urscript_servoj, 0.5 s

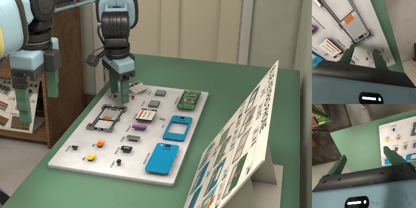R joints 150 48 -90 123 -63 97 -103, 388 -191 1018, 0 0 -100, 0 100 0, 110. L joints 134 53 -104 128 -89 87 -61, 411 233 853, 0 9 -100, -70 71 7, 55. Torso joints 329. Base. Camera 832 -1027 1468, -22 87 -44, 97 25 1
servoj([2.6238, 0.8427, -1.5718, 2.1540, -1.0950, 1.6910, -1.8010]) # right
rq_move(0) # right
servoj([2.3457, 0.9183, -1.8153, 2.2336, -1.5453, 1.5229, -1.0652]) # left
rq_move(127) # left
set_torso([0.329])
set_base([0.000, 0.000, 0.0000])

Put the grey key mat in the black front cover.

servoj([2.6344, 0.8394, -1.5467, 2.1434, -1.0800, 1.7132, -1.7976]) # right
servoj([2.4182, 0.9794, -1.8678, 2.2191, -1.5467, 1.5850, -0.5360]) # left
set_torso([0.320])
set_base([0.000, 0.000, 0.0004])
